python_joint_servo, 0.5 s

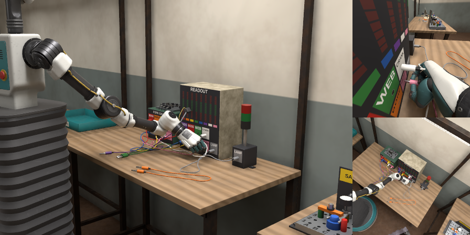R joints 36 20 31 -38 -51 136, 557 -570 881, 55 -22 -80, -37 -93 0, 0, tips 10 37 104, 18 57 108, 7 46 61, -10 44 55, -22 42 51. Torso joints 457. Base. Camera -993 -1555 1435, 79 58 -21, 59 -80 0
arm.servo_j([0.622, 0.344, 0.543, -0.663, -0.883, 2.367])
arm.gripper.move(0.000)
arm.move_thumb(0.010, 0.037, 0.104)
arm.move_index(0.018, 0.057, 0.108)
arm.move_middle(0.007, 0.046, 0.061)
arm.move_ring(-0.010, 0.044, 0.055)
arm.move_little(-0.022, 0.042, 0.051)
torso.move(0.457)
base.move(0.000, 0.000, 0.000)

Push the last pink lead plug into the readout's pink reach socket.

arm.servo_j([0.545, 0.366, 0.721, -0.529, -0.932, 2.159])
arm.move_thumb(0.020, 0.052, 0.096)
arm.move_index(0.022, 0.040, 0.097)
arm.move_middle(0.007, 0.045, 0.062)
arm.move_ring(-0.010, 0.043, 0.055)
